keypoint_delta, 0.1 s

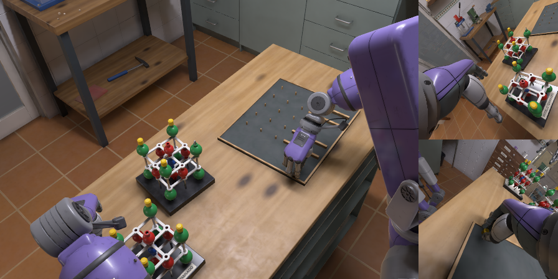R 219 950 744, -3 100 -4, -67 -5 -74, 10, tips 14 33 125, 25 57 127, 6 59 126, -10 40 66. L -271 702 409, 0 100 0, 30 0 -95, 96, tips 15 12 123, 21 -106 124, 4 -106 125, -13 -107 122. Base. Camera 978, -4 73 68, 100 6 0

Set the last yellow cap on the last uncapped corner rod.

R502503501494499495507501510t502516495i498493496m499494497r500500497 L500500501 B500500500
